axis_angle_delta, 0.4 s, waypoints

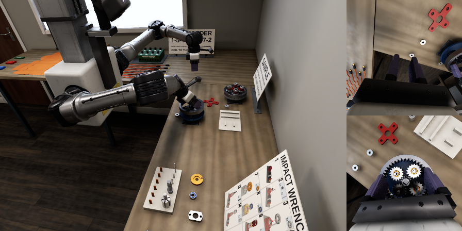R 472 137 104, 41 41 -82, 71 -70 1, 85. L 447 391 180, 0 0 -100, 18 -98 0, 26. Base. Camera 623 -770 727, -22 76 -61, 97 22 -8

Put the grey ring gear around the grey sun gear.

right position: 0.0 -0.1 -2.4; gripper: 9.4
left position: 0.0 0.0 0.0
base: 0.0 0.0 0.0
